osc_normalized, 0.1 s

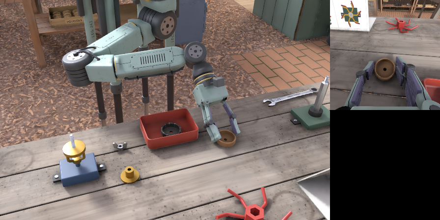R 727 -87 29, 80 -13 -58, -16 -99 0, 55. Camera 1230 -616 648, -67 43 -61, 54 84 0

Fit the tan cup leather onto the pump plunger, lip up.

[-0.005, -0.019, 0.051, 0.000, 0.000, 0.000, 0.13]
